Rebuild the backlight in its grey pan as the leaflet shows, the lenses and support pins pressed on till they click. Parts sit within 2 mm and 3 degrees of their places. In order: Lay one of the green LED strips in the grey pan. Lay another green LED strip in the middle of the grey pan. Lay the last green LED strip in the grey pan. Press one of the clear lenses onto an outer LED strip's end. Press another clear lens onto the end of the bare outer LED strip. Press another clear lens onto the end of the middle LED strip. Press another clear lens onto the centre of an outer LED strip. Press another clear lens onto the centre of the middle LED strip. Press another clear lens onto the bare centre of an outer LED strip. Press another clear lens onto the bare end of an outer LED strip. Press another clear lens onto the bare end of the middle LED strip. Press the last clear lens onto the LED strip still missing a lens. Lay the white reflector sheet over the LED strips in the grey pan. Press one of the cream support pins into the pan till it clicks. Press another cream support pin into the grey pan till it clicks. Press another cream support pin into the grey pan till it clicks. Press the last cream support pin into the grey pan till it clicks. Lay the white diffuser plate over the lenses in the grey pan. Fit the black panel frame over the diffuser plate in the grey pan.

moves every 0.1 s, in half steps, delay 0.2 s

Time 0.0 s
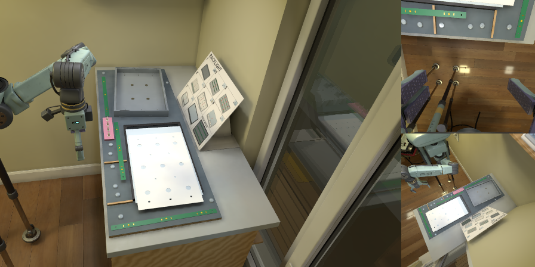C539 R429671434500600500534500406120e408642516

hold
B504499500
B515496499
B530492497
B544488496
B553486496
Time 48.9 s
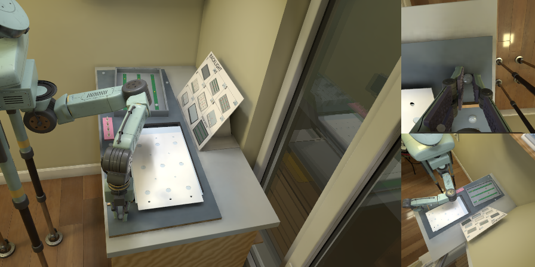C539 R464720409500600500402500481014e463663499

R494464536
R491464570
R485476596e475492595
R484486610e466494607
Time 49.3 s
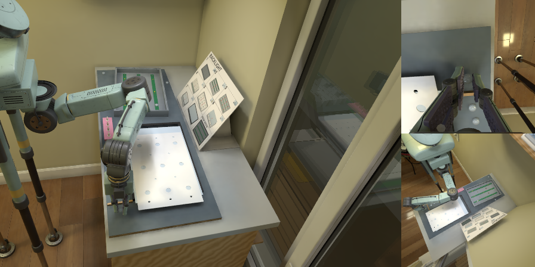C539 R463715414500600500402500481013e462661503

R483490612e460500605
R481494611e455510606
R483496612e448514604
R483496612e440518602
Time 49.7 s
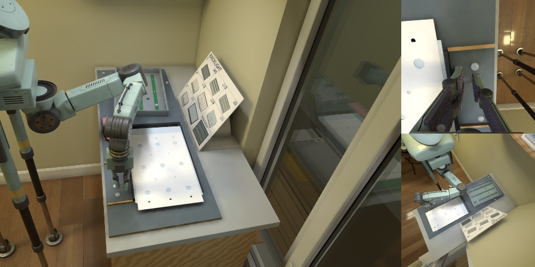C539 R459712438501600499402500481013e455660525

R481496611e433522597
R482496614e423524595
R482496614e414524590
R484494610e397502583
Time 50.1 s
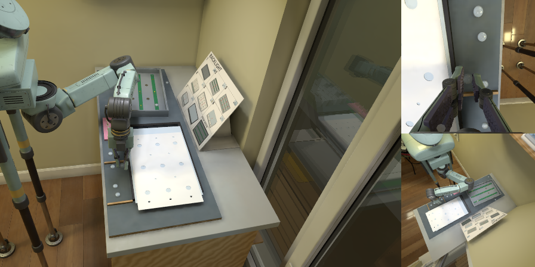C539 R455711462501600499402500481013e442664547

R482494614e383494577
R481494611e375490567
R482496614e372498557
R482496614e367492543
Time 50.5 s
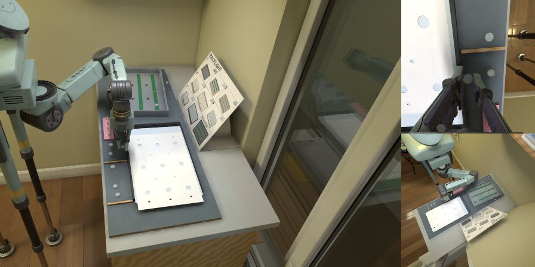C539 R451710485500600499402500481013e420666566

R483494612e375498531
R484494610e379490518
R484494610e387496510
R483494612e387490501
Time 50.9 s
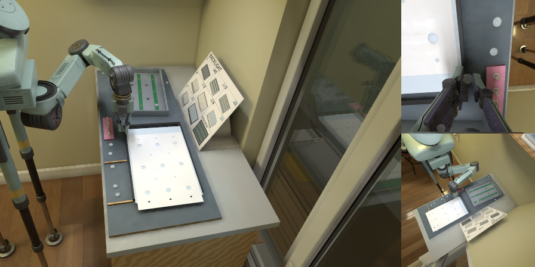C539 R448709510500600499402500481013e392666576

R483496612e402496495
R482496609e410486487
R483494612e423494486
R484496610e441504489
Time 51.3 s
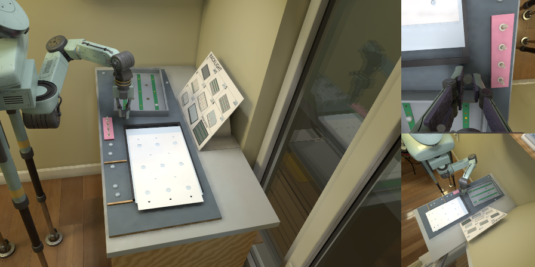C539 R444708534500600499402500481013e369665576

R484500608e446490485
R486512594e458490486
R489520574e473508494
R494516542e485514500
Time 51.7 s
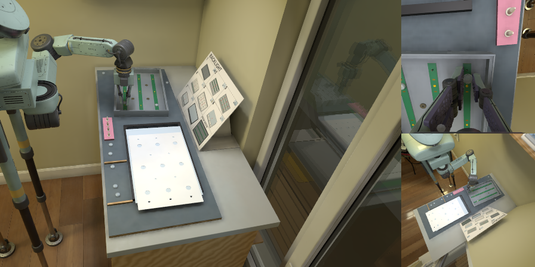C539 R440707557500600499402500481013e354664573

Re496504501
R502500501
hold
hold
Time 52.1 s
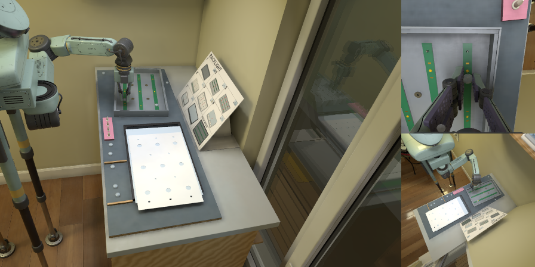C539 R439710565500600500402500481013e350666573

hold
R500524500
R500548500
R499548502500502500500e495520503
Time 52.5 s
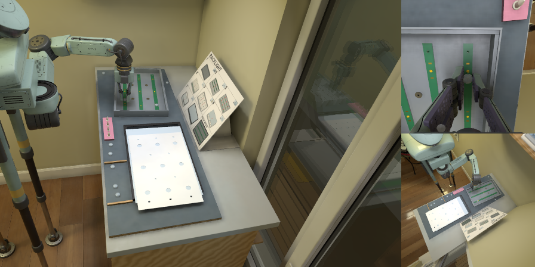C539 R439710565500600500402500481013e350665573

R500534500
R500524500
R500524500
R500510500
